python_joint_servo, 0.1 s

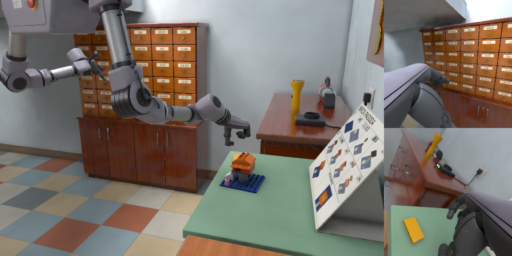R joints -11 17 87 -18 -33 48, 449 -437 93, 22 -9 -97, 87 -43 24, 29, tips 15 15 109, 24 76 110, 5 43 74, -11 40 66, -27 38 59. L joints -9 24 109 -22 -48 92, 511 436 294, 66 -9 -75, -46 -83 -31, 96, tips 15 12 123, 26 -105 124, 5 -106 125, -16 -106 122, -40 -102 103. Torso joints 650. Base. Camera -590 -962 496, 78 56 -29, 58 -81 -1
right.servo_j([-0.188, 0.297, 1.518, -0.320, -0.585, 0.837])
right.gripper.move(0.029)
right.move_thumb(0.015, 0.015, 0.109)
right.move_index(0.024, 0.076, 0.110)
right.move_middle(0.005, 0.043, 0.074)
right.move_ring(-0.011, 0.040, 0.066)
right.move_little(-0.027, 0.038, 0.059)
left.servo_j([-0.165, 0.414, 1.910, -0.387, -0.835, 1.598])
left.gripper.move(0.096)
left.move_thumb(0.015, 0.012, 0.123)
left.move_index(0.026, -0.105, 0.124)
left.move_middle(0.005, -0.106, 0.125)
left.move_ring(-0.016, -0.106, 0.122)
left.move_little(-0.040, -0.102, 0.103)
torso.move(0.650)
base.move(0.000, 0.000, 0.000)

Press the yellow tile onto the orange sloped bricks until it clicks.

right.servo_j([-0.163, 0.217, 1.395, -0.665, -0.551, 1.230])
right.gripper.move(0.026)
right.move_thumb(0.015, 0.016, 0.108)
right.move_index(0.024, 0.075, 0.109)
right.move_middle(0.005, 0.043, 0.075)
right.move_ring(-0.011, 0.040, 0.067)
left.servo_j([-0.165, 0.414, 1.911, -0.386, -0.835, 1.598])
